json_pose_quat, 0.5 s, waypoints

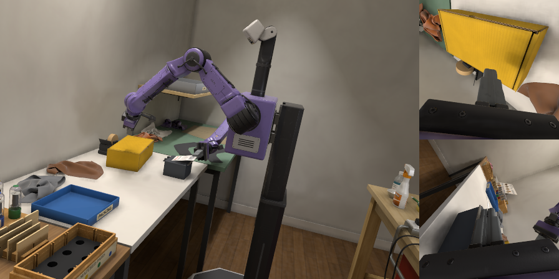R 295 -62 105, 12 99 -9, 19 6 98, 0. L 605 53 182, 29 -55 -78, -5 81 -59, 0. Base. Camera -62 1491 554, 19 -96 -22, -96 -22 17
{"right": {"position": [0.295, -0.062, 0.105], "rotation": [0.022, -0.113, -0.729, -0.675], "gripper": 0.000}, "left": {"position": [0.605, 0.053, 0.182], "rotation": [0.132, -0.068, 0.941, -0.304], "gripper": 0.000}, "base": [0.000, 0.000, 0.000]}

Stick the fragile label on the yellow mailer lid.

{"right": {"position": [0.310, -0.058, 0.130], "rotation": [0.014, -0.102, -0.744, -0.660], "gripper": 0.004}, "left": {"gripper": 0.003}}
